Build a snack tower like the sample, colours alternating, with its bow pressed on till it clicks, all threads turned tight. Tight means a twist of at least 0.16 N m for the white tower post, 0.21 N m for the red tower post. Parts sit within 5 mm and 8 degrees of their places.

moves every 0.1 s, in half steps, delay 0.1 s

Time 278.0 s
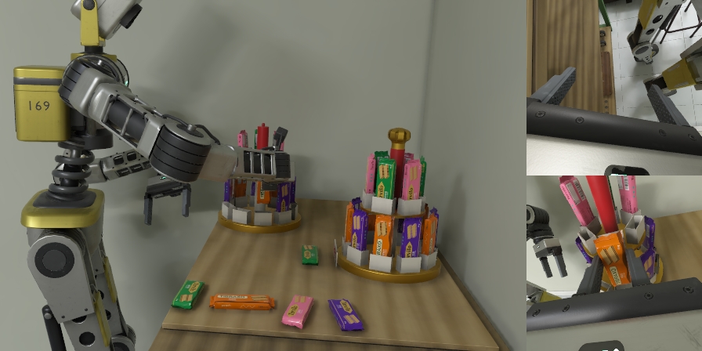C512 R505571592490527596600501510036e468540482 L439610617507578438410532530110e366585642

hold
hold
R500512500
R500524500498500501500
R498532501
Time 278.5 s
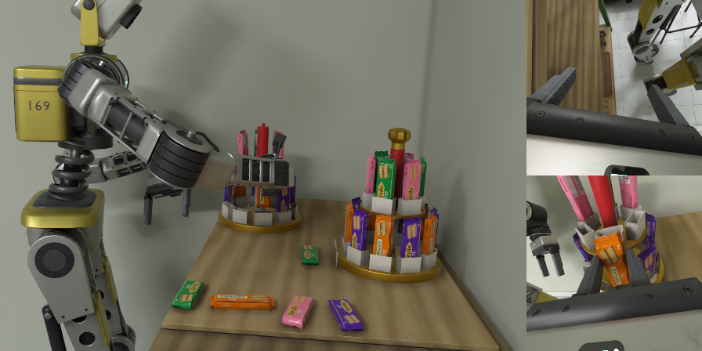C512 R504573592491526596600499510036e468542483 L439610617507578438410532530110e366585642

R500536500
R500534500
R500526500
R500514500
hold
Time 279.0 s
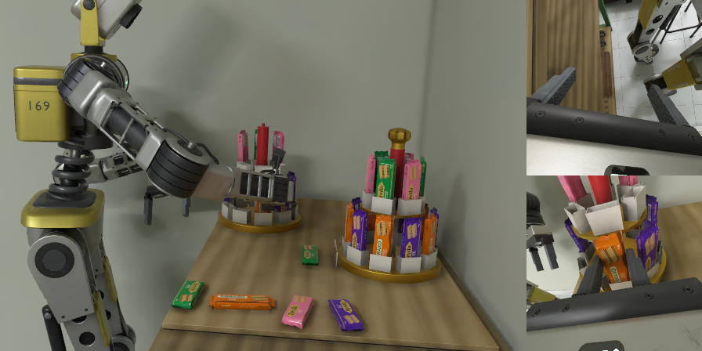C512 R504582592491526596600500510036e467547485 L439610617507578438410532530110e366585642

hold
R500502500500500500510
hold
R500500500
hold
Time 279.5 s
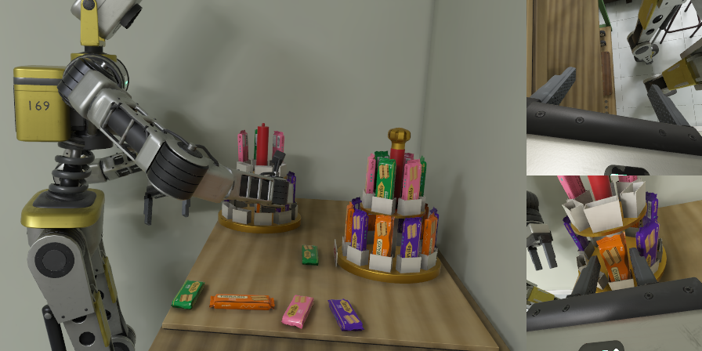C512 R504583592491526596600500510046e467547485 L439610617507578438410532530110e366585642

R501500497
R502498481
R505494460498500501500
R507494430489500501500e485466463
R512496408479500501500e482446453
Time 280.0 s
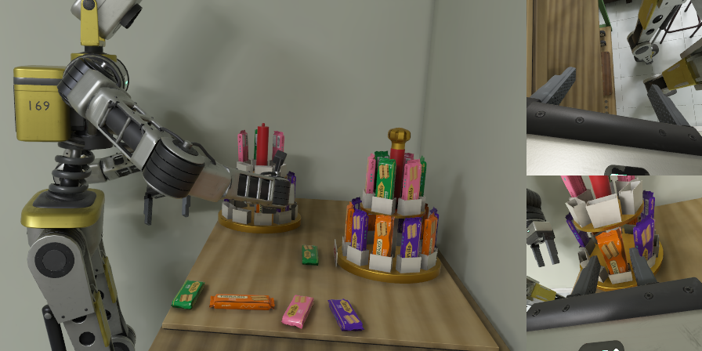C512 R505582586491528596600500510046e465546482 L439610617507578438410532530110e366585642

R516502397463500502500e486434456
R517510397451500503500e490430465
R517512397446504503500
R517512397444506504500
R518514394445506506500
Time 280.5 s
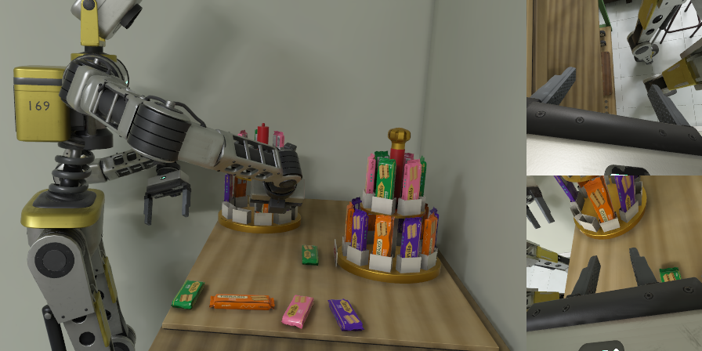C512 R509584558491563577600506506046e461529472 L439610617507578438410532530110e366585642

R518514394445508506500
R519514396444510504500
R518514394443510505500
R518514394443510505500
R518514394444510504500
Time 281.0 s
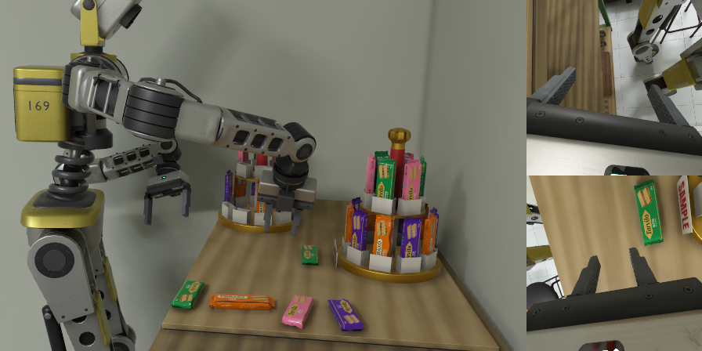C512 R514587528492593536599512492046e460521469 L439610617507578438410532530110e366585642

R517514395444510504500e513484509
R518514394444510504500e518486514
R519514396444508502500e525492519
R517516397444506502500
R518514398446504503500
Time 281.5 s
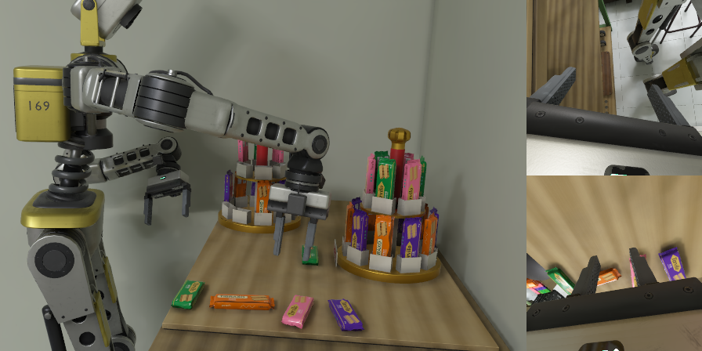C512 R519591499490598485597507477046e463518472 L439610617507578438410532530110e366585642

R517512406451504503500
R513510430461502503500
R509508458474500501500
R504504480
hold
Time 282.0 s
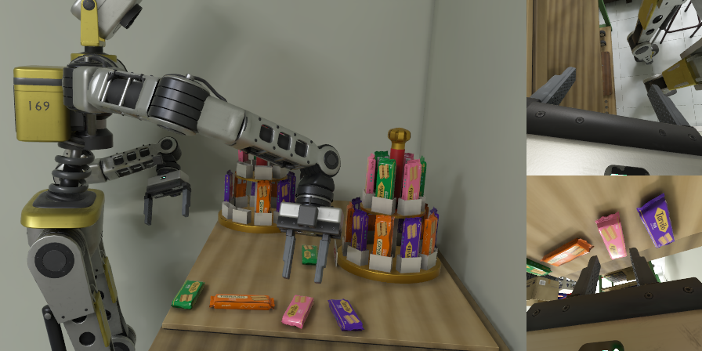C512 R522593479487587452596500473046e469519477 L439610617507578438410532530110e366585642

hold
hold
R500514500
R499526498
R499538498498498501500
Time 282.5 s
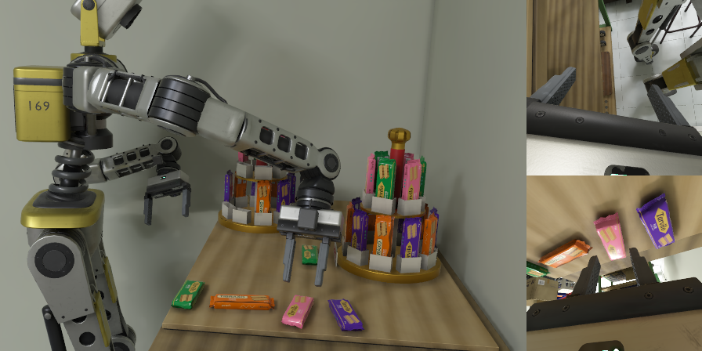C512 R522595479487587452596500474046e469520477 L439610617507578438410532530110e366585642

R500542500
R500538500
R500530500
R500516500
R500506500
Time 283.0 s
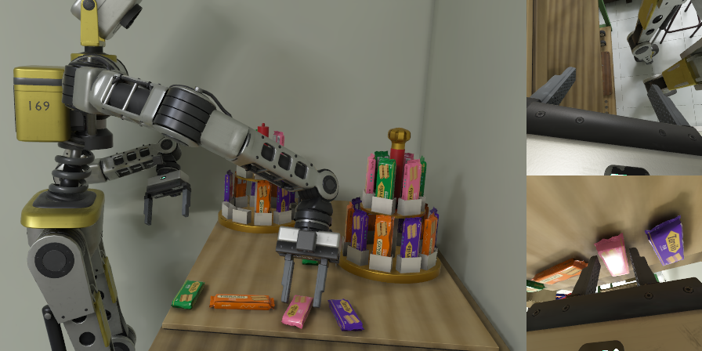C512 R522605479487586451597500474046e471524479 L439610617507578438410532530110e366585642

hold
hold
R500498500502500499497
R500498500500500500496
R500500500500500500500
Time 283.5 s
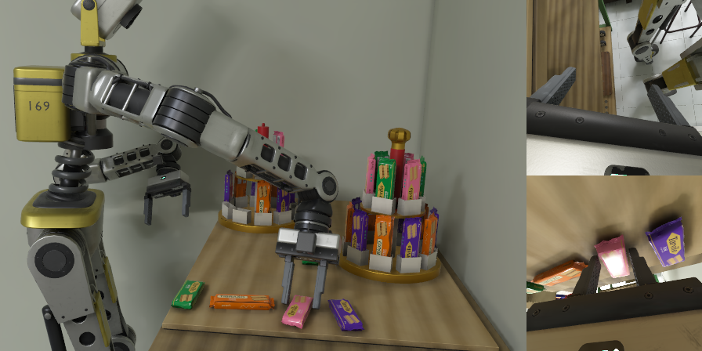C512 R522605478487587452597500474042e471524479 L439610617507578438410532530110e366585642

R500500500500500500497
hold
R500500500500500500497
hold
R500500500500500500497
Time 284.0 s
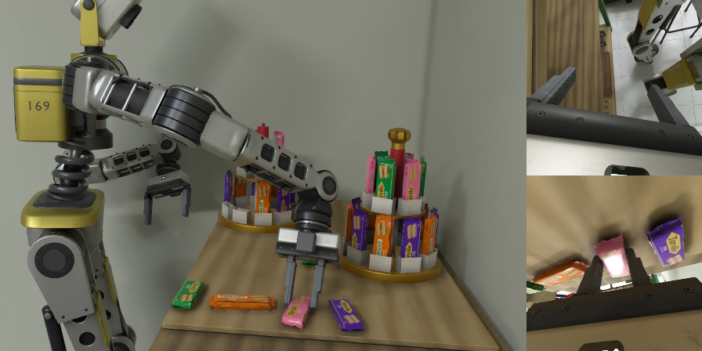C512 R522605478487587451597500474035e471524479 L439610617507578438410532530110e366585642

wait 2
R500498500
R500482500
R500462504502500499500
R497440526508498498500
R493426550519498498500
R488432581530496497500
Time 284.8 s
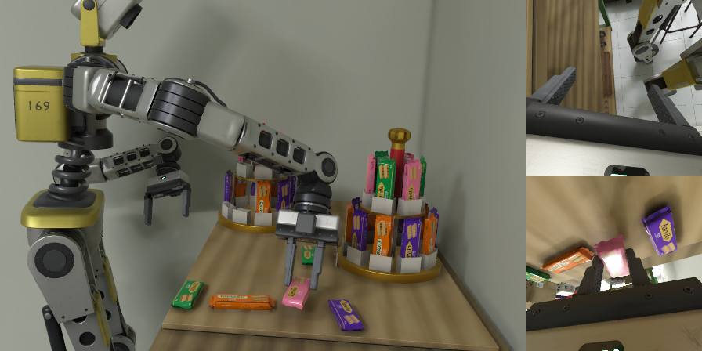C512 R522595482489589455597500475035e469521477 L439610617507578438410532530110e366585642

R485444604538492495500e485476483
R484450616541490494500e486478489
R483450619542490496500
R482450617543490497500
R483450619543490497500
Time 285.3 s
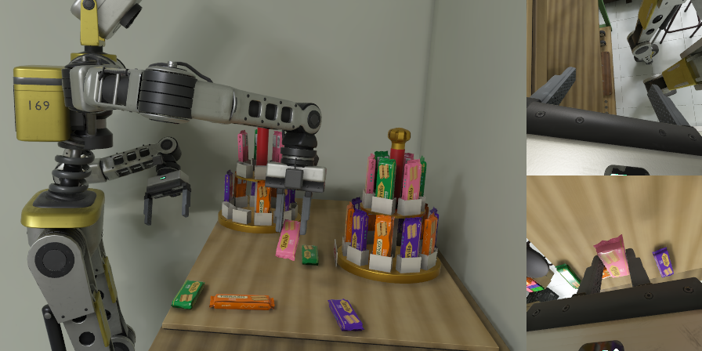C512 R517579512496599489599503484035e464515473 L439610617507578438410532530110e366585642

R483450619543490497500
R483448619545488496500
R481448619545488496500e509492509
R481448618543488497500
R481446618544488499500
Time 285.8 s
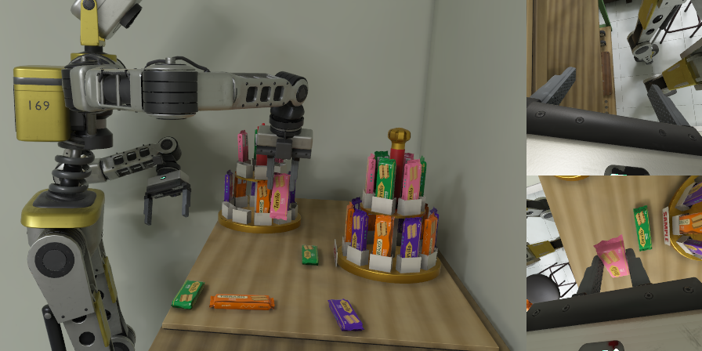C512 R513565544498596529600503496035e465513474 L439610617507578438410532530110e366585642

R481446618544490499500
R482446617544490499500
R480446616545492501500
R482444615545494501500
R481446613545494501500e525512530
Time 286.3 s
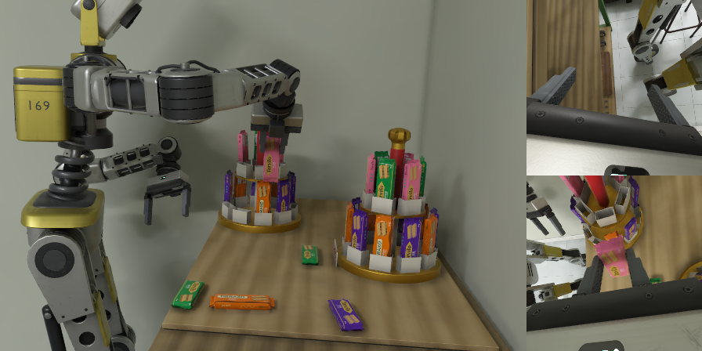C512 R507550576494576565600502506035e471515479 L439610617507578438410532530110e366585642

R482456611545496501500e524520533
R483470599540498501500e523530534
R489500565527498501500e516526524
R496524529513500500500e505524511 Le501502502
R501522506
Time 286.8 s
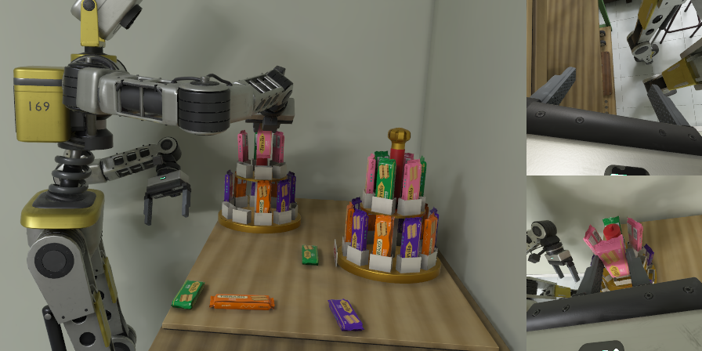C512 R503543600491551586599500510035e477520488 L439610617507578438410532530110e366586642

R500508500
hold
hold
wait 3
R501500497
hold
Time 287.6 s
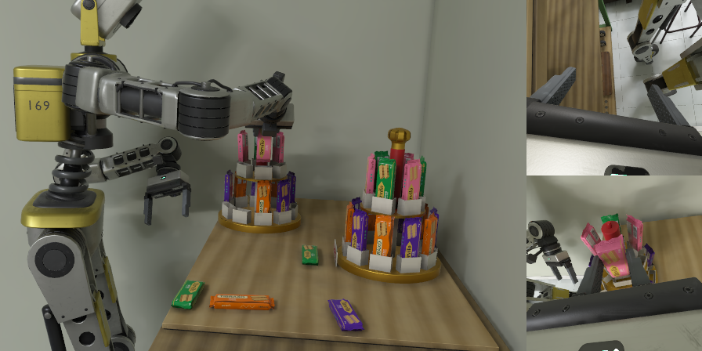C512 R503545601492550586600500510035e477523488 L439610617507578438410532530110e366585642

hold
hold
R498512501
R498524501500498500500
R500532500
R501536502
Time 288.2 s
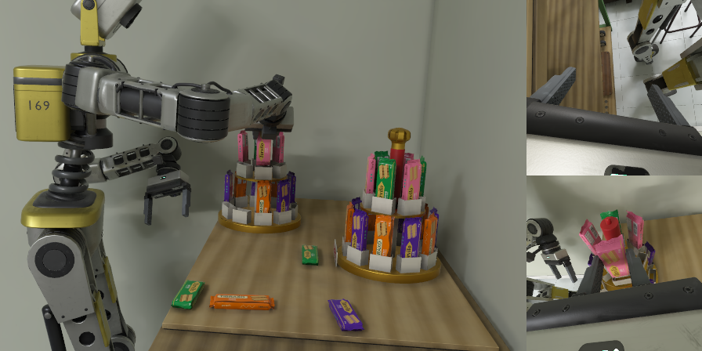C512 R503548600491550586599500510035e477524488 L439610617507578438410532530110e366585642

R500534500
R500528500
R500516500
hold
hold
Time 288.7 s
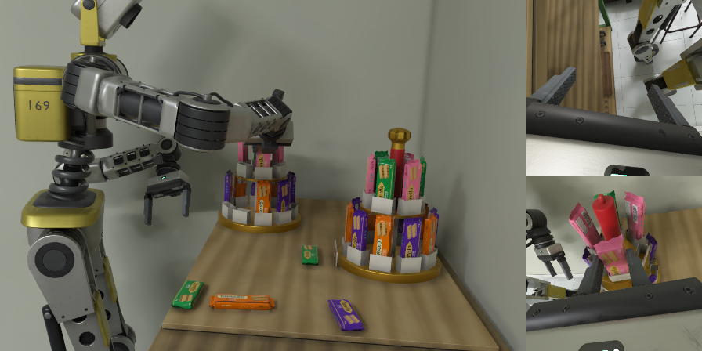C512 R503556601491550586599500510035e477528488 L439610617507578438410532530110e366585642

hold
hold
R500500500500500500511
hold
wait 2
R501498497
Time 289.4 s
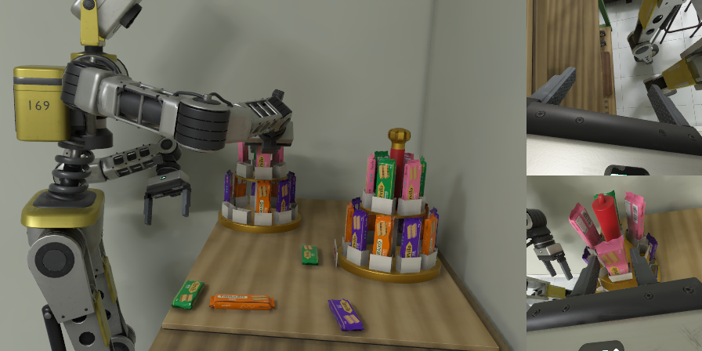C512 R503556601491550586599500510046e477528488 L439610617507578438410532530110e366585642

R502494481
R504492461500502500500
R504496434492508497500
R502502411484518494500
R495514396478526491500
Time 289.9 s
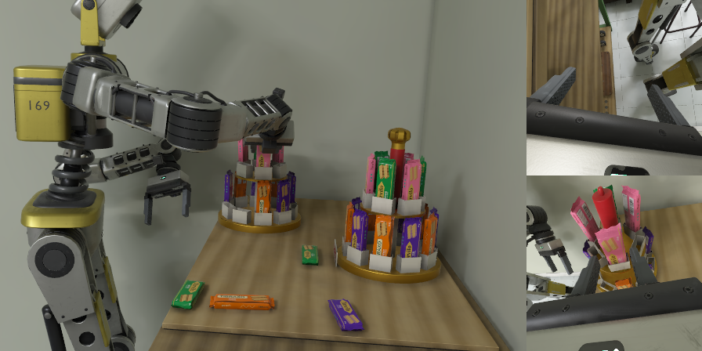C512 R504554592494552585600499508046e472526482 L439610617507578438410532530110e366585642

R487526389473532490500
R481530385474530492500
R475532381479526492500
R469532379482520495500
R465532379486514498500
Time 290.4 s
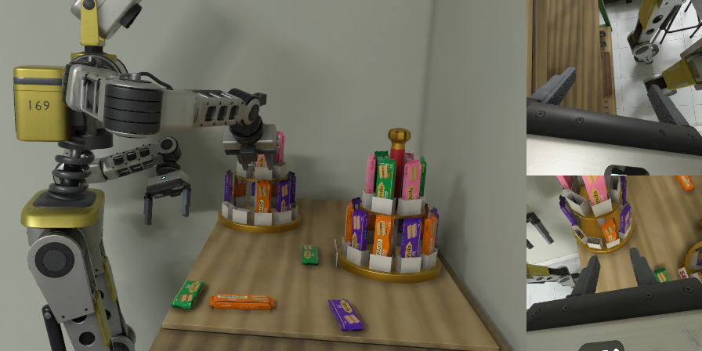C512 R500561561520568570598490482046e449519462 L439610617507578438410532530110e366585642

R465534379488510499500
R464536382492506502500e386484474
R462538383495504503500e393488489
R460540384497500504500e403490497
R459544386501496506500e424492503
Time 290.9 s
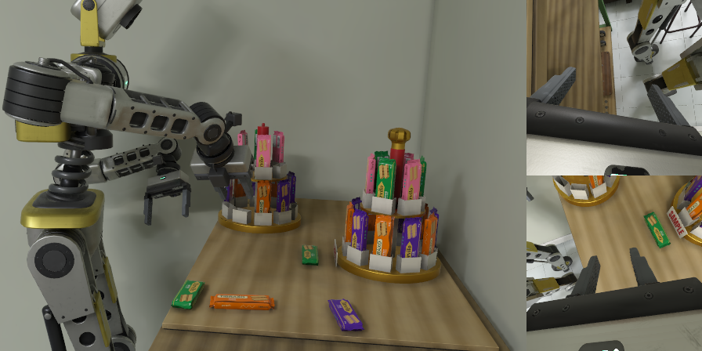C512 R490570528527574561596487474046e417515454 L439610617507578438410532530110e366585642

R460546388501494506500e438498505
R459550391503490507500
R458552394506488508500
R461556399508486507500
R463554409508484507500
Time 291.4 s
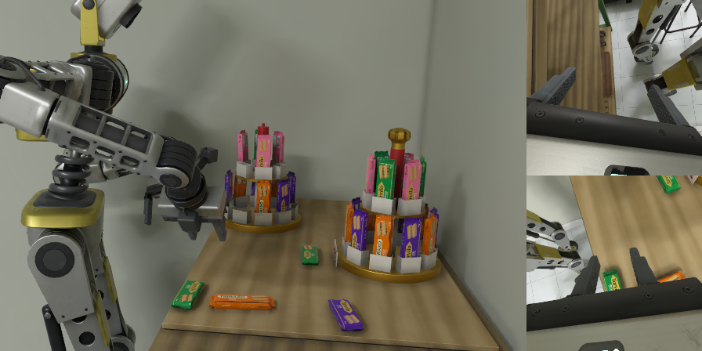C512 R478583498518574565598494480046e402514455 L439610617507578438410532530110e365585642

R473542433505486506500
R483528459504490505500
R493514481
hold
R500500500
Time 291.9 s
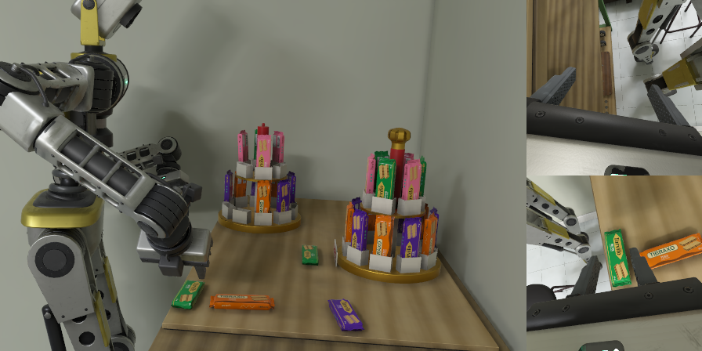C512 R472593482508570571599500489046e407516454 L439610617507578438410532530110e365585642

hold
R500502500
R500512500
R500524500498500501500
R500536500
R500542500e522512500
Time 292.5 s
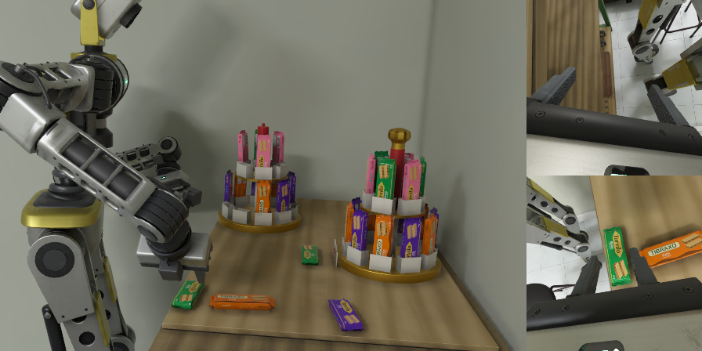C512 R471596482507571570599500489046e409516454 L439610617507578438410532530110e366585642

R500538500
R500530500
R500516500
hold
R500500500
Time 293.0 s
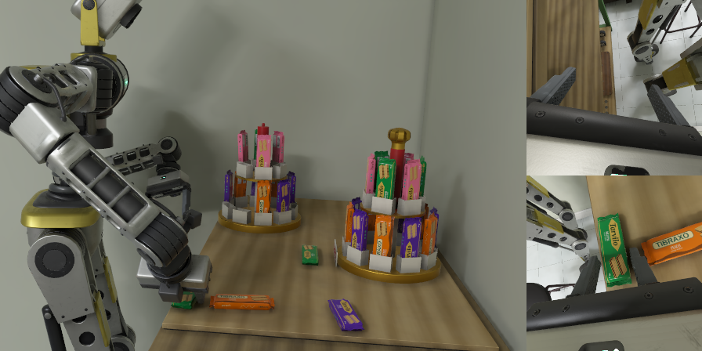C512 R471604482507571570599500490046e414518454 L439610617507578438410532530110e366585642

hold
R500500500500500500497
R500500500500500500496
hold
R500500500500500500497
hold
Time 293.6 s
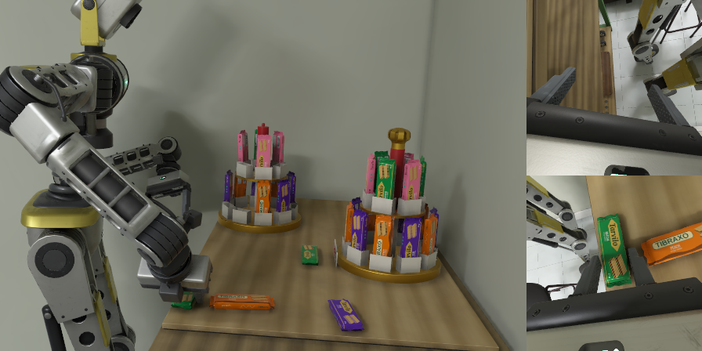C512 R472604482507571570599500489042e414518454 L439610617507578438410532530110e366585642

R500500500500500500497
hold
R500500500500500500497
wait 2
R500498500
R500482500
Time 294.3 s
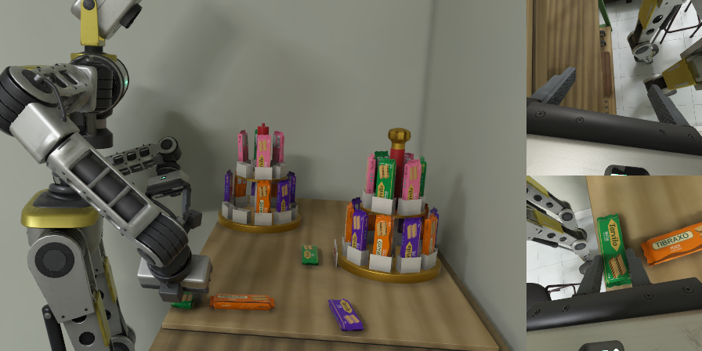C512 R472604482507571570599500490035e414518454 L439610617507578438410532530110e366585642

R499464503500496500500
R501444521498486496500
R507432543495476494500
R508440569490462487500
R511456588485450483500
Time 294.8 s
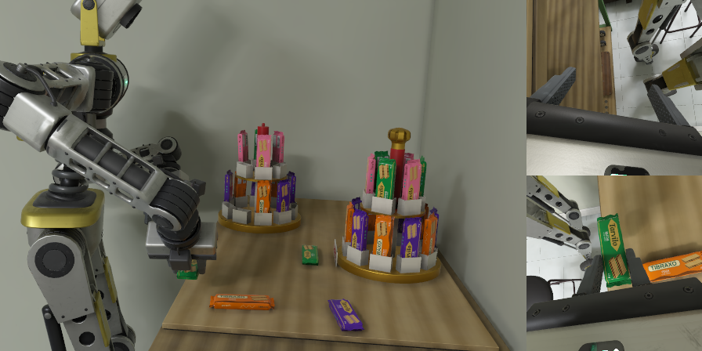C512 R472591489501573568600496503035e409516454 L439610617507578438410532530110e366585642

R512464596482446480500e537504498
R514466595480448476500e544508499
R515464592478448473500e552506502
R517462592477450471500
R520462590476454469500
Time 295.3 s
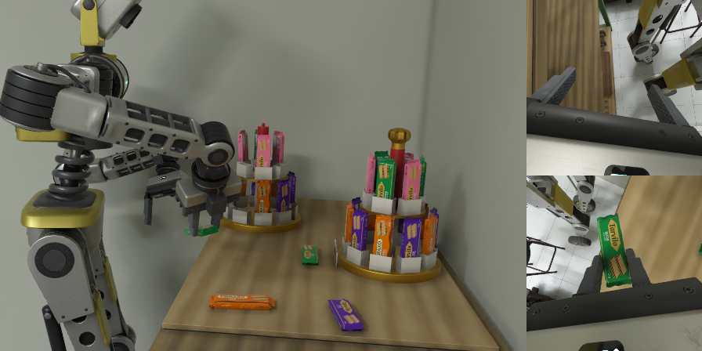C512 R476581514488587549583481553035e419517454 L439610617507578438410532530110e366585642

R520462590477454466500
R523460591477456465500
R525460590478458464500
R526458592480458463500
R524456593481460460500e610478563
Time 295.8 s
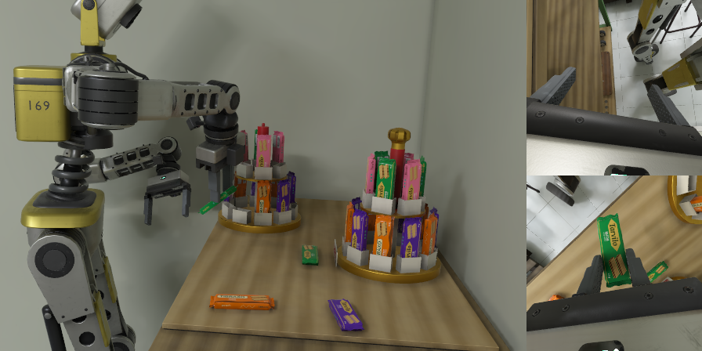C512 R483570539503597525545476586035e444516460 L439610617507578438410532530110e366585642

R525454594483460459500e605464576
R524452597486460460500
R520452599488460461500
R519450600490460460500
R517448601492460460500
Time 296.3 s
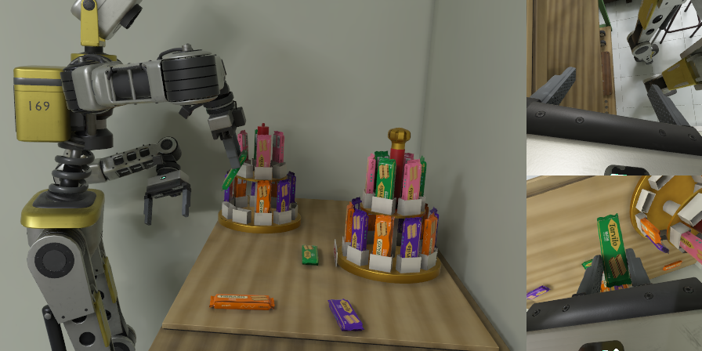C512 R489557566532593518500481598035e472508481 L439610617507578438410532530110e366585642

R512448605495460461500
R508450605495458462500
R503452605496456464500e523464582
R497464601500456467500e516474570
R495482591502458471500e512490558
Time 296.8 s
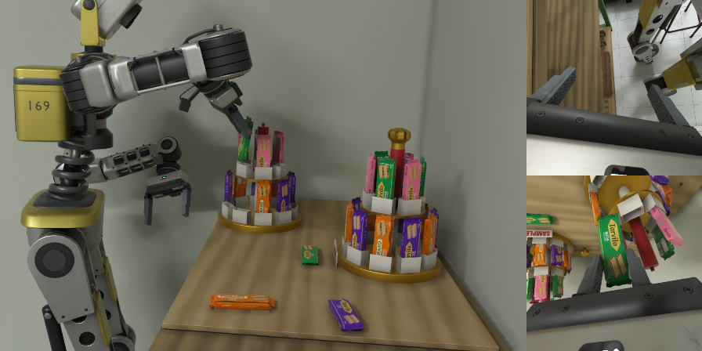C512 R492543595554578531457494590035e484498507 L439610617507578438410532530110e366585642

R494508558501472479500
R496526524502486490500
R498524505
hold
hold
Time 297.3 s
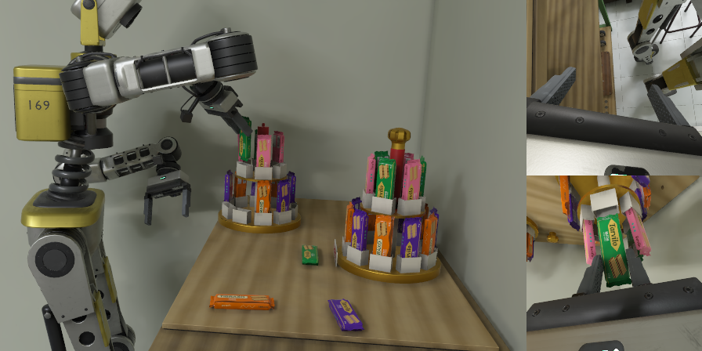C512 R491546605557570542441500581035e487499517 L439610617507578438410532530110e365585642

hold
R500510500
R500522500
R500532500
R500538500
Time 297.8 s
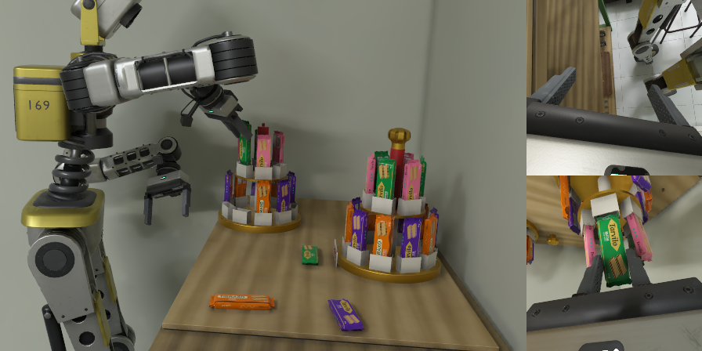C512 R491549605557571542441500581035e487500517 L439610617507578438410532530110e365585642

R500534500
R500526500
R499514498
hold
hold
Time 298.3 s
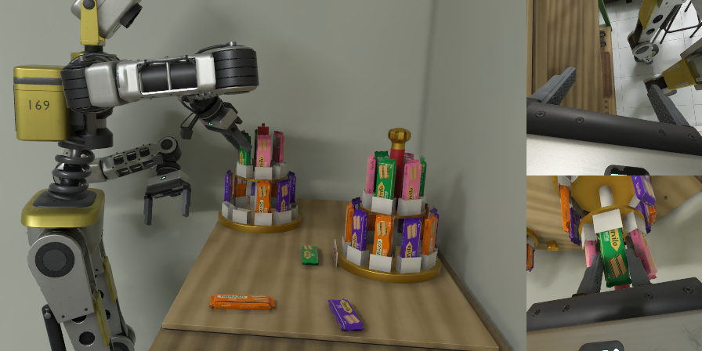C512 R491556605557570542441500581035e488505517 L439610617507578438410532530110e365585642

hold
R500502500500500500511
hold
hold
hold
R496490497
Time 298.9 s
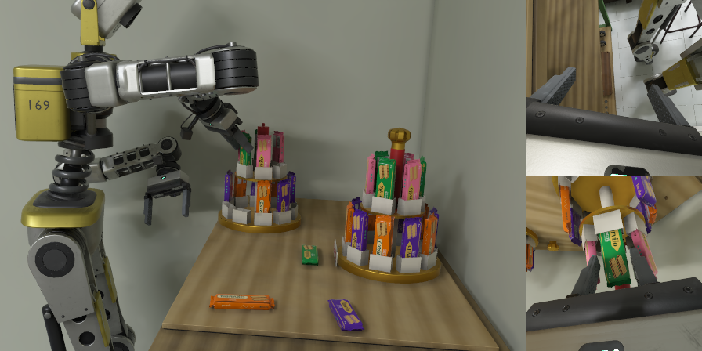C512 R491556605557570542441500581046e488505517 L439610617507578438410532530110e365585642

R493474494
R488462479499508503500
R488454457499522507500
R496470436501540511500
R507500421503556516500
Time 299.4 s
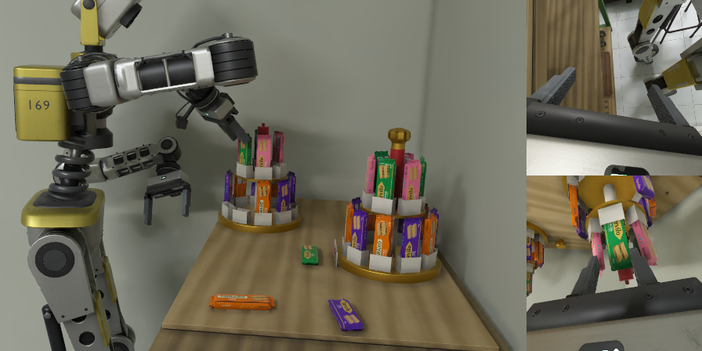C512 R489549600559572537448499585046e487500515 L439610617507578438410532530110e365585642

R514524414504566518500
R518532412505568515500
R516532413507568514500
R514532414509568514500
R514532414510570511500e488504461
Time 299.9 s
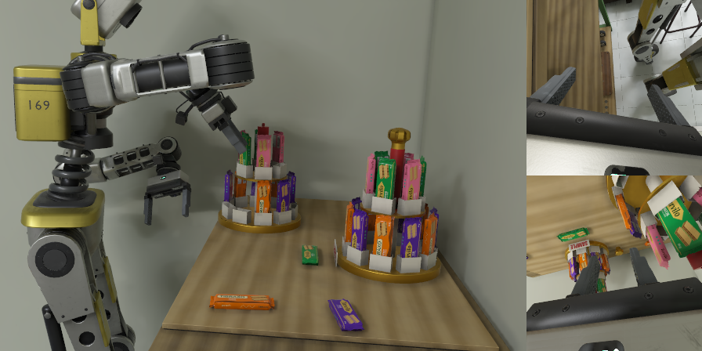C512 R492553577560580505505490599046e486503508 L439610617507578438410532530110e365585642

R513534414510570511500e484494457
R513532414511570510500e480508454
R510532413511572508500e480522449
R508532414511572508500e476522445
R507534417511570508500
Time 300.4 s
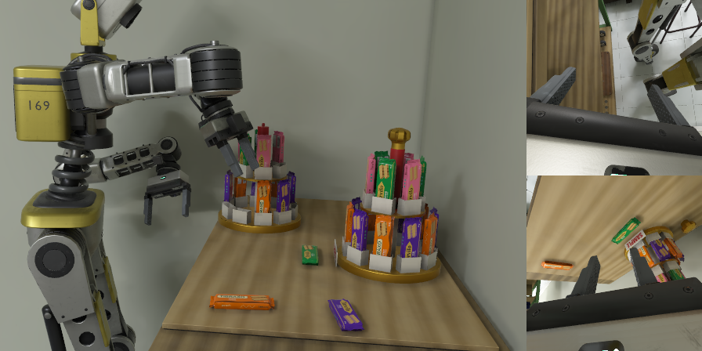C512 R495562553545586477567484573046e481506495 L439610617507578438410532530110e366585642

R508532419511570508500
R508532419510570506500
R508532419510572506500
R507534421508572507500
R505532422506570508500
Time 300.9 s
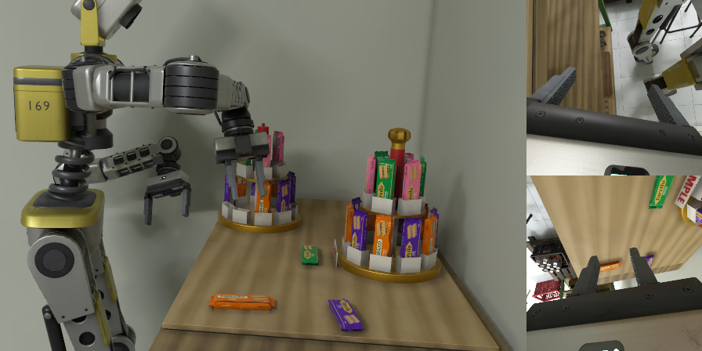C512 R497572530517592465598486512046e472513480 L439610617507578438410532530110e366585642

R506532424505570506500
R506532424505570506500
R504532425504570509500
R505532427502570510500
R506532429501570511500e482502484
